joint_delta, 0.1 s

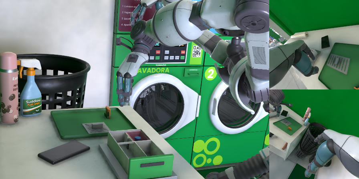R joints 149 56 -62 120 101 -95 44, 555 -161 333, -1 0 -100, 90 43 -1, 119, tips 21 -14 152, 30 130 154, 6 130 155. L joints 14 134 29 123 92 -92 129, 620 376 134, 2 4 -100, -24 -97 -5, 18, tips 22 -31 153, 23 -85 155, 9 -55 92. Torso joints 281. Camera 562 1647 550, 2 -96 -28, -100 -4 7

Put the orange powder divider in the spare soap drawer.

R499501500501500501500500t500500500i500500500 L486501530514471537449500t500500500i500500500m500500500
